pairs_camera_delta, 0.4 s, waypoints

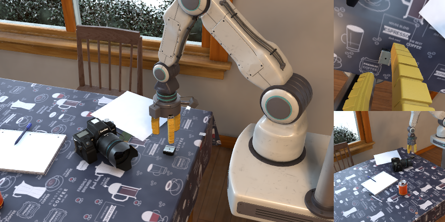R 3 78 1298, 2 83 56, -26 -54 80, 57. Camera 876, -1 -83 -56

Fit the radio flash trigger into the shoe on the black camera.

position x=+1 y=+1 z=+7 grip=-1
